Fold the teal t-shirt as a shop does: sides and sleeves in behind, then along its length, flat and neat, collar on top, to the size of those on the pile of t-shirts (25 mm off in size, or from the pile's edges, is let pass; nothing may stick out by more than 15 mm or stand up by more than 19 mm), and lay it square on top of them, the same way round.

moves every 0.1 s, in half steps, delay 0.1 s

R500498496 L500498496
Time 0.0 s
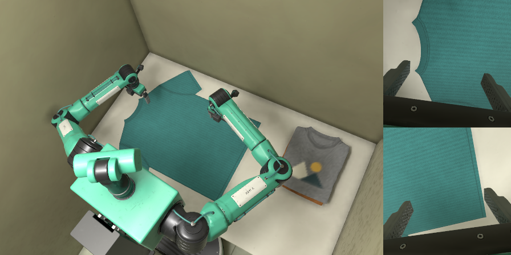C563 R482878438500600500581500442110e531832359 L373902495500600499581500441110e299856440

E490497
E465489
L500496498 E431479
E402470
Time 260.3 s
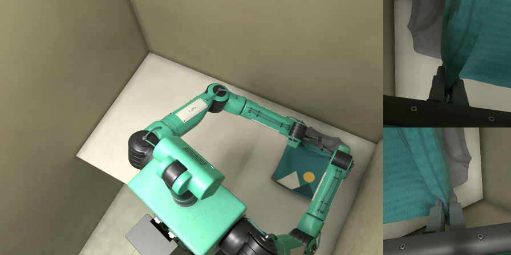C563 R612907398523589540544454577007e551873299 L568908425514596524452528416007e477823439

Re503508509 L497496500e503506500
R497496500e507512507 Le504508501
Re507516507 Le503510503
Re508520509 Le501514504
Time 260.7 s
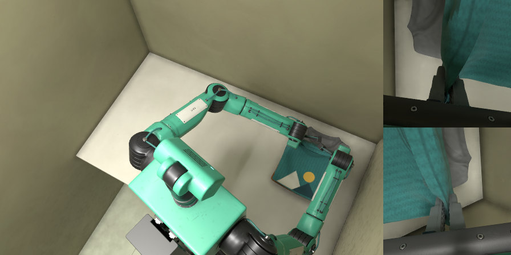C563 R612907398523589540544454577007e551875300 L568908425514596524452528417007e476824440

Re510520510 Le501514504
R499496499e511524509 Le503516506
Re513526510 Le501518507
Re511528511 L497496500e501520507
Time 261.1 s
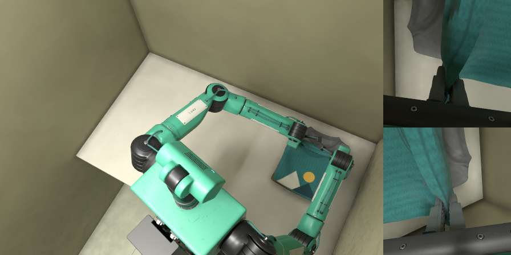C563 R612907398523589540544454577007e552880300 L568908425514596524452528417007e476827442

R497496500e513528513 Le501520507
Re513528513 L497496500e503520506
Re513528513 Le503520506
Re513528513 L497498500501500501500e501520504
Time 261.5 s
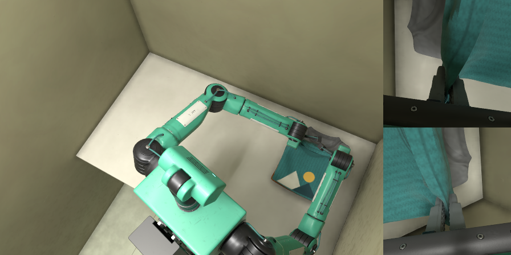C563 R612907398523589540544454577007e554887302 L568908425514596524452528416007e476831444

Re514528514 Le501520504
Re514528514 Le500522506
Re513528516 Le500522506
Re513528516 Le500520506
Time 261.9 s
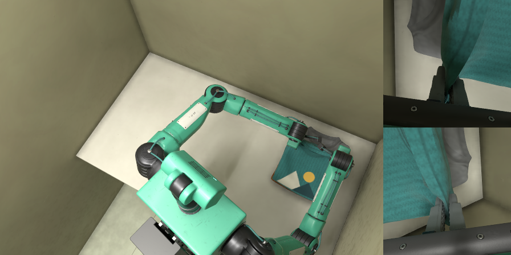C563 R612907398523589540545454577007e557894303 L568908425514596524452528417007e476835446

Re514528514 Le500520506
R497498497e514528514 Le501522504
Re514526517 Le501522504
Re514524517 Le500522503
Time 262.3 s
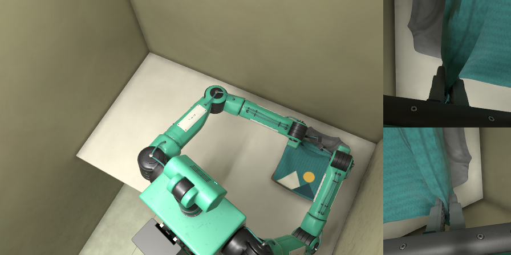C563 R612907398523589540545454577007e559901306 L568908425514596524452528416007e475839447

Re511520514 Le500518503
Re510514513 Le501514501
R497500500499498501500e508512511 L497500497e501512501
Re506510509 Le500510500
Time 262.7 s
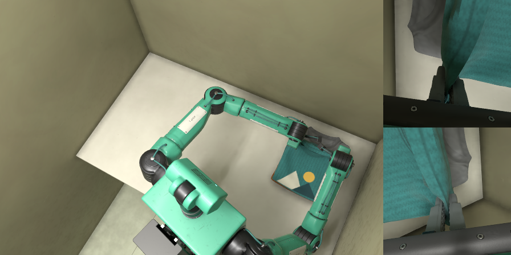C563 R612907398523589540545454577007e562906308 L568908425514596524452528416007e475843448

hold
Re501502504 Le500506500
hold
L497500500
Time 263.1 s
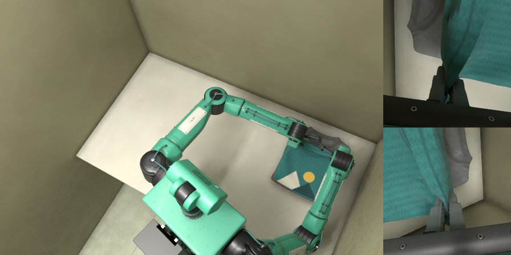C563 R612907398522589540544455578007e563908309 L568908424514596524452527416007e475844448

hold
hold
hold
R500504503497502500500 L500504503497500500500
R503512506493502501500 L501512507496500501500
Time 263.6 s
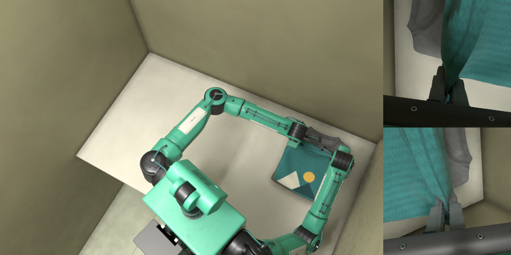C563 R612907399522589539544455578007e563908309 L568908424513596524452527416007e475845448

R504516510490500504500 L503516511494502503500
R506518511489500506500 L504518513494502503500
R506520511489500506500 L507520513493500504500
R506522511489500506500 L507522513493500504500
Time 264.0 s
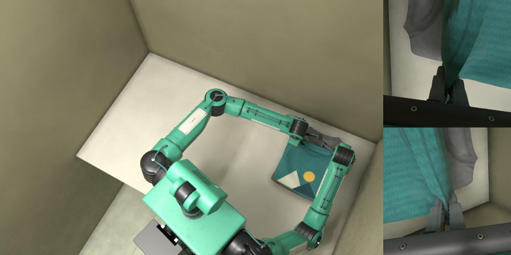C563 R614912401519593532546462580007e564906312 L569912427511598519452522415007e475847448

R507524513487500507500 L507524516491500506500
R507524516486500508500 L506524517490500504500
R507524518486500508500 L506526517490500504500
R507524516487500507500 L507526516491502506500
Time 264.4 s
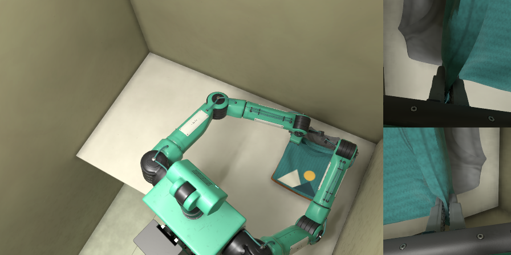C563 R616918404513596523548474584007e566902318 L571918431507599512451514414007e477851446

R508524514486502506500 L508524514491502506500
R508524514486502506500 L508524514490500504500
R506524514487500507500 L507524516490500504500
R507522513487500507500 L507522516493500504500
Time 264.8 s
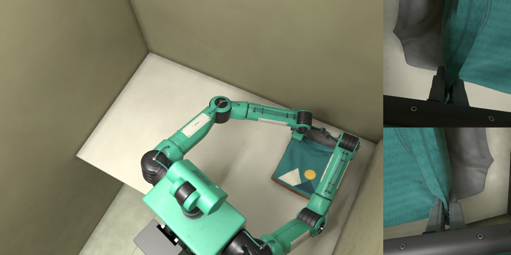C563 R618924408508599513549485586007e567896325 L573924434503600504450505413007e479854442

R507520513489500506500 L506520514493500504500
R506516511490500504500 L504518510493500504500
R504514510490500504500 L503514509494500503500
R503510506493500504500 L503512509496500501500
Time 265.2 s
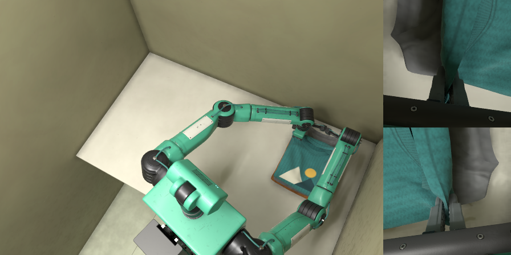C563 R620929411503600504550495587007e568890331 L575929437499600499450499413007e483857438

R500504503496500501500
hold
L496498501500500500500
L496498501
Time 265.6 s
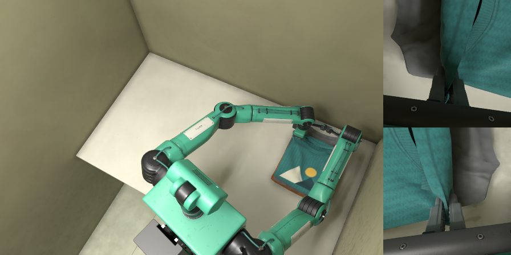C563 R620930412502600501550498587007e568887334 L576930438499600497450497413007e484858437

hold
hold
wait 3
R504500510501500499540 L503500509501500499540
R510500521504500499540 L508500520506500497540
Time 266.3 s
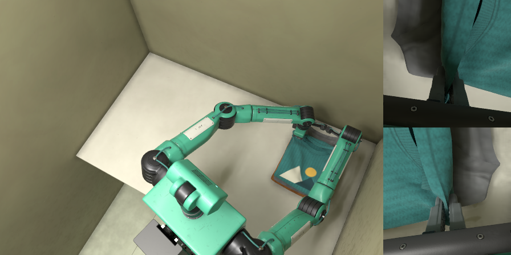C563 R621930412502600502550498587013e568887334 L576930438499600497451497413007e484858437

R513500524506500497531 L511500523507500496538
R511498523506500497500 L511498523507500496500
R510496521506500497500 L511498520507500496500
R510496521506500494500 L511498520509500494500
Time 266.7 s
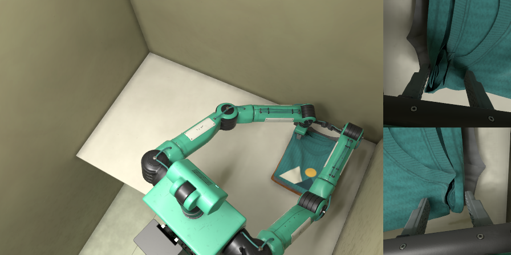C563 R624931418503600505550494587054e569883338 L579931444502600502451503413054e486858435

R508498520506500494500 L508498520510500496500
R508498517507500496500 L507498518509500494500
R508498514507500496500 L507498516509500494500e507494493
R506496514507500496500 L504498513509500494500
